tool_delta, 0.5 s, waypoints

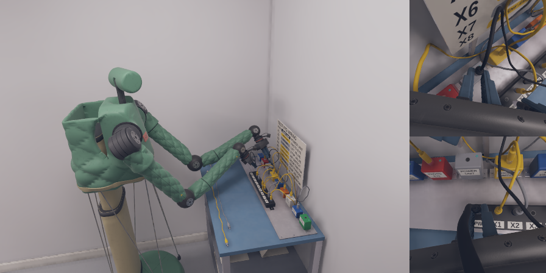R 290 1028 1650, 55 81 21, 35 0 -94, 14. L 401 987 1710, 43 82 -39, -67 0 -74, 14. Base. Camera 1135, -3 42 91, 100 7 0

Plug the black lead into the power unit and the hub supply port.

R490498519499498502486 L487500522498499502486 B500500500
